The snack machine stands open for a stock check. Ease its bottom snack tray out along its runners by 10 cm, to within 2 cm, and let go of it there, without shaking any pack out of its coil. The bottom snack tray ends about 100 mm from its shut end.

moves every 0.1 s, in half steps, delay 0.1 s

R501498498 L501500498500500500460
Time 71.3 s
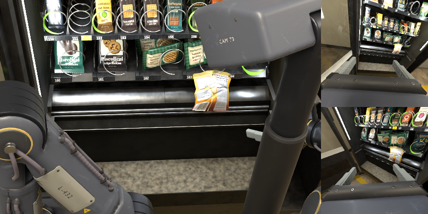C545 R574734474434541563570503571110e627636415 L451727420507531595599487496110e452631370

L504502505501502498460
L509506517504508493460
R500500500 L517514533507514488460
L524522549508520482460
L530528559509524477472
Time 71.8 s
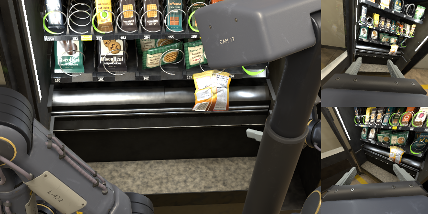C545 R574734474434541563570503571110e627636415 L455730426519526595597479487062e444637371

L531530565510528476500
L534530569508528475500
L534530569505528475500
L536532570505528475500
L535532571504526474500
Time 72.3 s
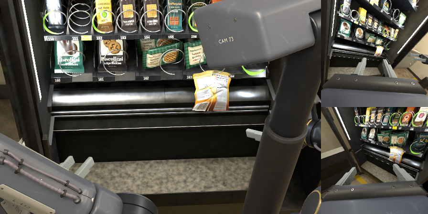C545 R574734474434541563570503571110e627636415 L463738444547512588583460461048e425655380

L534534576501526475500
L537536580499526474500
L536538581496522472500
L535538586493520473500
L536538589490518473500
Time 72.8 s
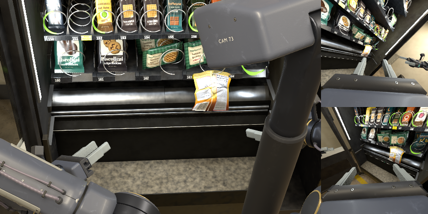C545 R574734474434541563570503571110e627636415 L473749466567499575559440446048e417676399

L535538590489514475500
L535540595487508474500
L533538594485502475500
L532538595482498475500
L528536595479494476500
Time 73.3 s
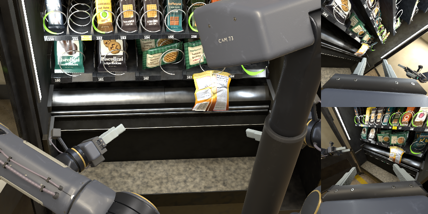C545 R574734474434541563570503571110e627636415 L482759491571492570539422451048e420695418

L526536597480488474500
L524534598479484476500
L522534597478480475500
L520530596479476476500
L517530589481474477500
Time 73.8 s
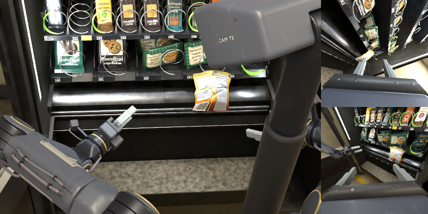C545 R574734474434541563570503571110e627636415 L490768517559491580524407472048e429711431

L514526583480474479500
L513522580482472480500
L512520582483470481500
L509516575485472482500
L507514571485472482500
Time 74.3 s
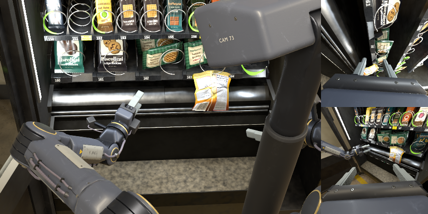C545 R574734474434541563570503571110e627636415 L494774539537495593510401491048e439723438

L504510560489474484500
L503506550491478488500
L501502538493482491500
L499498525496488495500
L499498513498494496500
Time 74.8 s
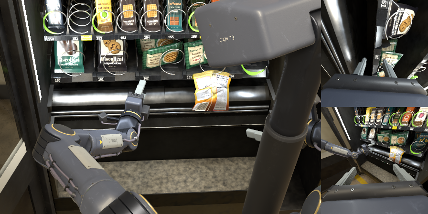C545 R574734474434541563570503571110e627636415 L496776551520500598501400500048e448728443

hold
hold
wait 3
L499496497
hold
hold
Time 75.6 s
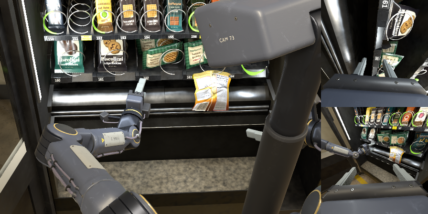C545 R574734474434541563570503571110e627636415 L495776552519500598500400500048e448728443

hold
L503494506
L506488517
L508486533
L509490540
L509492540
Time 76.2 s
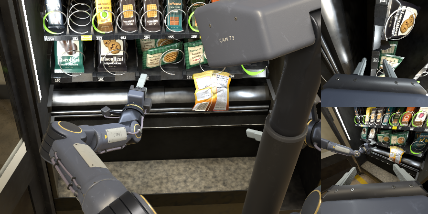C545 R574734474434541563570503571110e627636415 L497774558520500598500400500048e452728446

L507494535500498500460
L505496524500498500460
L504498514500500500460
hold
L500498500500500500466
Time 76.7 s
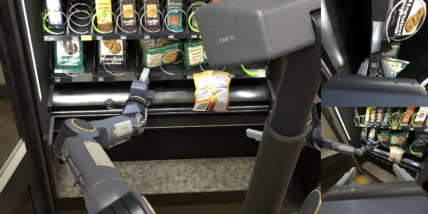C545 R574734474434541563570503571110e627636415 L498774564519500598500400500024e458730448

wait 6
L500492500
hold
hold
L499492497
L500492493
L501492487
R500498496 L503492476
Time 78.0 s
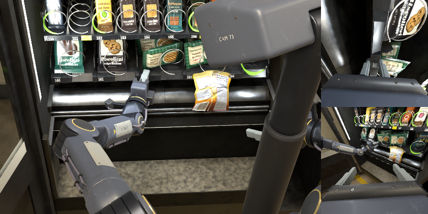C545 R574734474434541563570503571110e627636414 L498774564519500598500400500024e457729448

L502492464
L504492458
L504492454503500499500
L504494449
L504494446
